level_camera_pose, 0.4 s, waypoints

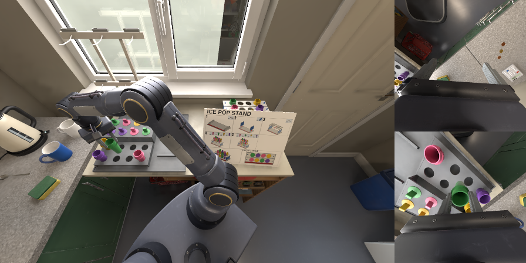R -404 518 332, -1 100 0, -70 0 -71, 37. L -589 367 -137, 0 100 0, -71 0 -70, 110. Base. Head -45 53. Camera 688, 0 79 61, 100 0 0
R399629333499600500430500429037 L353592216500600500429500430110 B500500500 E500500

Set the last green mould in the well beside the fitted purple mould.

R429622355500600500429500429028 E501500
